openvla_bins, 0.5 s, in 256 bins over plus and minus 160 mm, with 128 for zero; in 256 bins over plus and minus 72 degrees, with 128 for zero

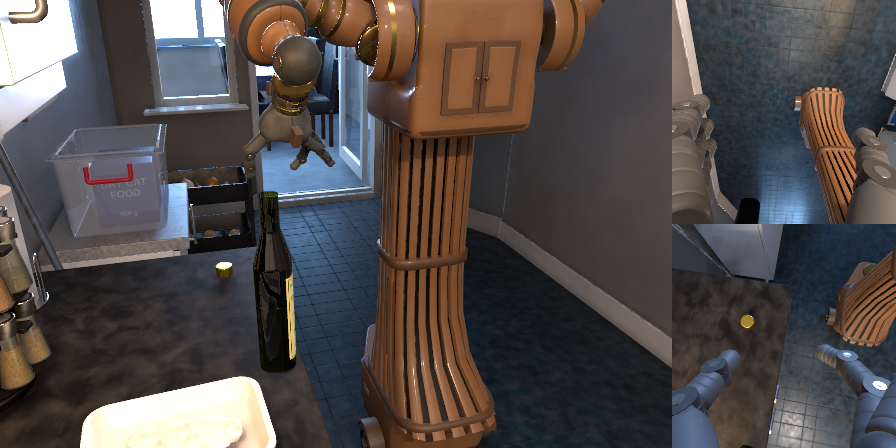R -113 -109 1015, -22 62 75, 88 -20 43, 72, tips 0 -52 145, 23 102 129, 0 38 147, -23 102 129. L 769 -271 1101, 1 92 38, -97 11 -24, 126, tips 0 76 145, 23 -74 147, 0 -74 147, -23 -74 147. Camera 535, -1 -92 -39

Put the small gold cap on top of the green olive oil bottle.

65 205 169 132 125 129 109 128 135 128 128 128 128 128 128 128 128 128 128 125 129 125 128 129 128 255 128 128 128 128 128 128 128 128 128 128 128 128
